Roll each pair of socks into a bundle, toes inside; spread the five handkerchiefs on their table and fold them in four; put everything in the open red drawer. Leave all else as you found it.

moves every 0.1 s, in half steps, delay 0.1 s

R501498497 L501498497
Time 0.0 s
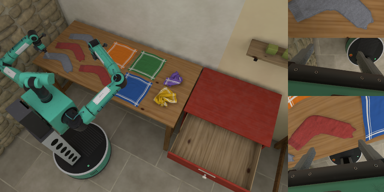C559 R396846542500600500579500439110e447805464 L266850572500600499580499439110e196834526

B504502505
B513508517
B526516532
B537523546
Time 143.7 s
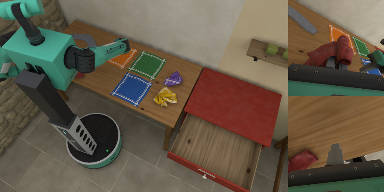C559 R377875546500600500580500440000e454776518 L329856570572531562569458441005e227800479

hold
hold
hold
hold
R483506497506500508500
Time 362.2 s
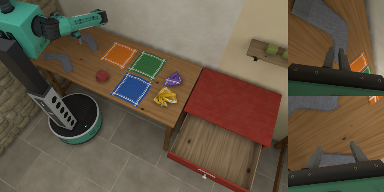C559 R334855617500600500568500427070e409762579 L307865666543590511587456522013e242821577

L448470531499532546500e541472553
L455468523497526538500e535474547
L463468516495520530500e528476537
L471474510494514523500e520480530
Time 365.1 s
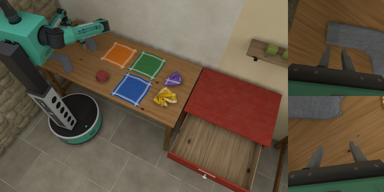C559 R339878623500600499563499423067e409782579 L292878678500600500599500489027e254832593

R533514542502512499500 L505516509502500499507
R533514542500512500500 L504516507
R533514542500510500496 L504516507500500500508
R533514542502512499500 L505516509
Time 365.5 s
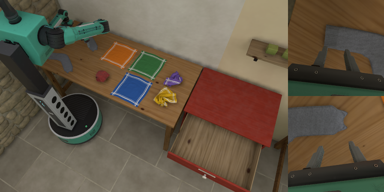C559 R346881633500600499556499417064e409783579 L294882680500600500599500489042e254831595

R529514539502512499500 L505514509
R518508522 L500508504
hold
L498498496
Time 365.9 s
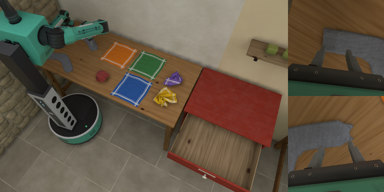C559 R352884641500600500550500413060e407785579 L294885682500600500599500489050e255830597

hold
hold
hold
L498498501
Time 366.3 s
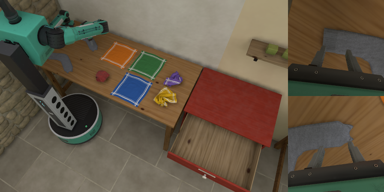C559 R353884640500600500550500413060e407785579 L294885682500600500599500489050e255830597

hold
hold
R499498498
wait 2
R498520501 L499520498
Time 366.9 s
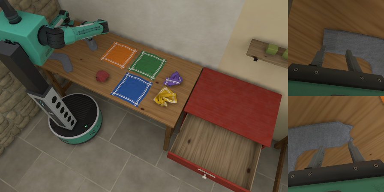C559 R353884641500600500550500413060e407785579 L294885682500600500599500489050e255830597

R499542503 L502540499
R497546504 L502544499
R497540504 L502538499
R498532501 L500530500
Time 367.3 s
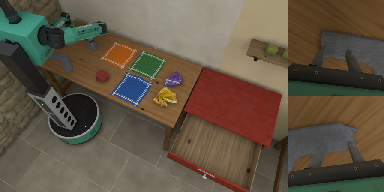C559 R352892641500600500550500413060e404789580 L295893682500600500599500489050e255830598

R500522500 L500522500
R499516498 L499514498
R499512498 L499512498
R499508498 L499508498
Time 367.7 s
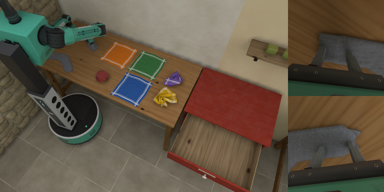C559 R353898642500600500550500413060e401792580 L295898682500600500599500489050e256829599

R499506498 L499506498
R499504498
L499502498
hold
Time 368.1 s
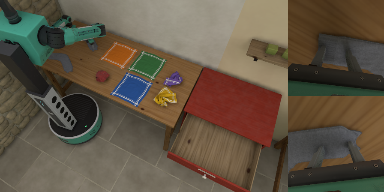C559 R353899642500600500550500413060e400793580 L295900682500600500599500489050e256829599

hold
R499502498
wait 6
L499500498
hold
L499502498
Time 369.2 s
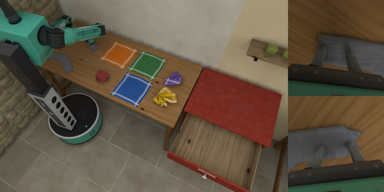C559 R352899642500600500550500413060e400793580 L295900682500600500599500489050e256829599

R499504498
hold
hold
L499500498
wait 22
L499500498
R499504498500500500490 L499502498500500500490
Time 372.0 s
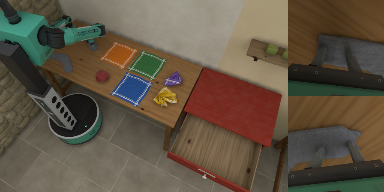C559 R352899642500600500550500413060e400793580 L295901682500600500599500489050e256829599

R498504501500500500490 L502502499500500500490
R495504503500500500490 L505500497500500500490
R496504505500500500490 L507500496500500500494
R494504505500500500490 L508502498500500500490
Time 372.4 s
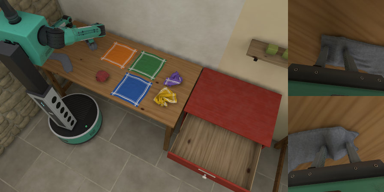C559 R352899643500600501550501413041e399793580 L296901682499600500599500489035e256828599

R494504505500500500492 L506500499
R494504505500500500490 L505500497499500498490
R496504505499500498491 L508500498501500497490
R496504505499500498490 L508500498502500499495
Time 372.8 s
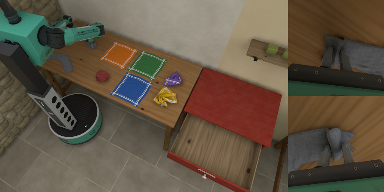C559 R351899644500600501550501413029e398793581 L297901682500600500599500489018e257828600

R494504505500500500492 L508502498
R494504505500500500491 L505500497500500500494
R494504505 L505500497
R494504505500500500495 L506502499500500500495
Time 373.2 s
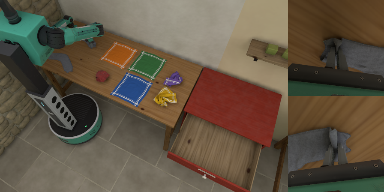C559 R350899646500600500550500413009e396794582 L299901681500600500599500489006e258828599

R494504505500500500495 L506500499
R496504505 L505500497
R496504502
hold
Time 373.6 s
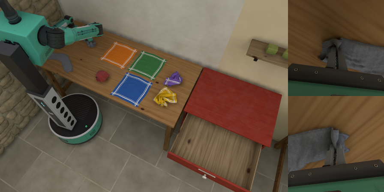C559 R349899648500600500550500413004e394794583 L300901681500600500599500489003e259827600

R497504499500500500490 L502500499
hold
hold
hold
R498480496 L500476496
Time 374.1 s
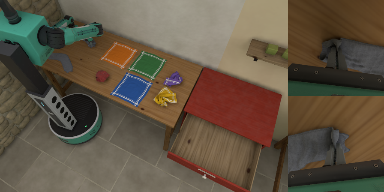C559 R349899648500600500550500413003e394794583 L300901681500600500599500489003e259827600

R498454496 L500452496
R497442495 L500442496
R496444493 L498444492
R494448492 L495448491
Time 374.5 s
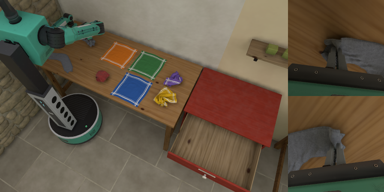C559 R349891648500600500550500413003e398790583 L301893681500600500599500489003e259828598

R495450494 L495452491
R495454494 L495456491
R493458490 L494458488
R486460482 L486460482
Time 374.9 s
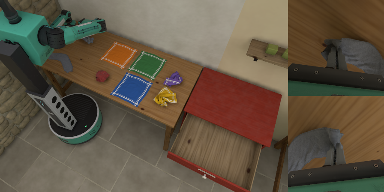C559 R348881647500600500550500413003e402784583 L300883680500600500599500489003e258830596

R479460477 L480460474
R469460466 L468462465
R459462456498500501500 L459464456
R454466449 L452466450
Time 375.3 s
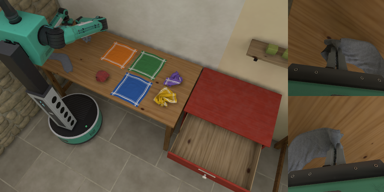C559 R344872642500600500550500413003e406780583 L296874675500600500599500489003e256833591

R451470444 L449470448
R451478444e495494507 L448480446
R453486448 L453488448
R455492451 L457494450
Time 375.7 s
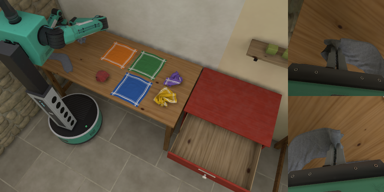C559 R333866630500600500550500413003e406778583 L286868663500600501599500489003e249839581

R458498452 L458498452
R460500453 L458500454
R460500453 L458500454
R459502451 L460502453
